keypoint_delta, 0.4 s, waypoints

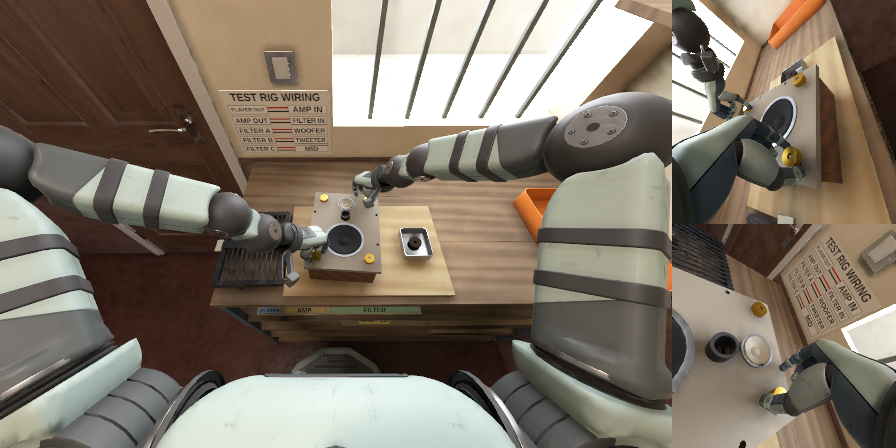R 77 511 448, 0 100 2, -57 -1 82, 25, tips 13 13 105, 12 65 105, 6 36 62, -8 34 55. L -50 512 260, -1 100 -1, -79 -1 -62, 16, tips 12 -19 104, 13 -59 105, 6 -36 62, -8 -34 55. Base. Head 0 55. Camera 634, 0 82 57, 100 0 0

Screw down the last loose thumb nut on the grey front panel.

R501500500488499511507500486t500512500i501488500r500500500 L500499500505501504495501494t501495500i500504500m500500499 B500500500
